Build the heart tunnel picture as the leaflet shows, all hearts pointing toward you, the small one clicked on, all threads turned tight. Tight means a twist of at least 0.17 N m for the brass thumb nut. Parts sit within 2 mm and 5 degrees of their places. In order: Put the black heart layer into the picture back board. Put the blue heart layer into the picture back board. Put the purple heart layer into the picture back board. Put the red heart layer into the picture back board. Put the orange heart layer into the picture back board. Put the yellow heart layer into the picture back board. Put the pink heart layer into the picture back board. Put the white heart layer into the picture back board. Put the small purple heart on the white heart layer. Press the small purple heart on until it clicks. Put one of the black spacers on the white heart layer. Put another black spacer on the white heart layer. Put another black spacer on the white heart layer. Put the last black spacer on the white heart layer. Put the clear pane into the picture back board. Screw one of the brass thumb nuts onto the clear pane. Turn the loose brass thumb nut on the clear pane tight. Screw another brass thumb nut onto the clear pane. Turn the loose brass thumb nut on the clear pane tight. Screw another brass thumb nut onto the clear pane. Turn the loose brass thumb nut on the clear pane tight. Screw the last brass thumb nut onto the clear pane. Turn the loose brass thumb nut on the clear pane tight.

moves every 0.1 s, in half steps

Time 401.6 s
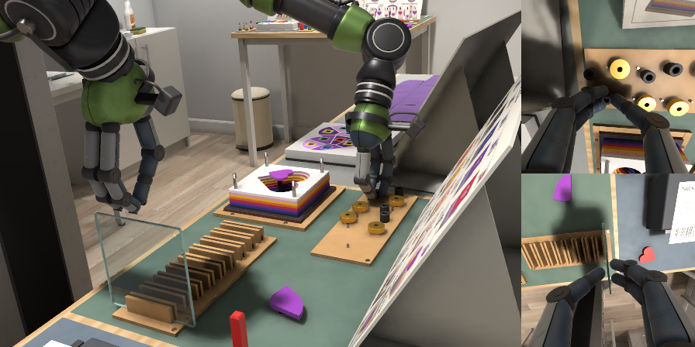C522 R458564401497600494451493413007t500487645i512511647m488511647e378508437 L540600475504600507444508418004t500512645i512491646m488490647e480496513

L494454498
L471426490t500494498
L441410480
L404410466
L377424454
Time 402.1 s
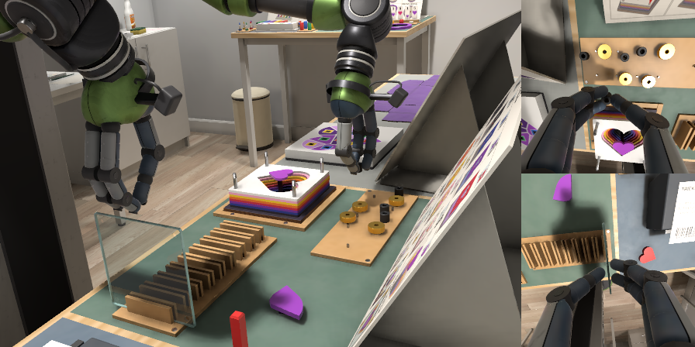C522 R458564402497600494451493413007t500487645i512511647m488511647e378508437 L530585471505600507444508418003t500511645i512491646m488490647e464503518

L359450447
L359474447500502500500
L386500459
L424518473
L461520487
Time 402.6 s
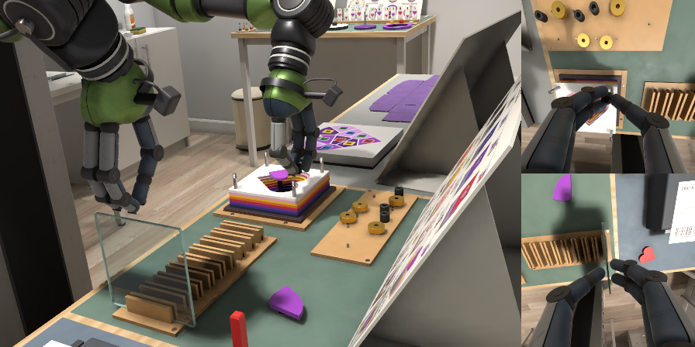C522 R457564401497600494451493413007t500487645i512511647m488511647e378508437 L506582462505600507443509418003t500511645i512491646m488490647e446507524

L484512495
hold
hold
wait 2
L500500500
L500508500
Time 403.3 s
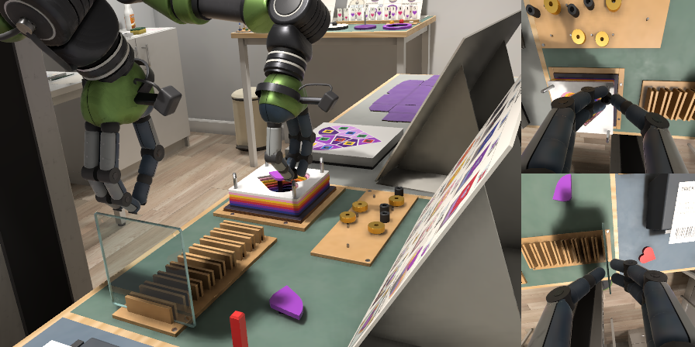C522 R458564401497600494451493413007t500487645i512511647m488511647e378508437 L505583462505600507443508418003t500511645i512491646m488490647e445507524

L500520500
L498536500
L498544500
L498536502
hold
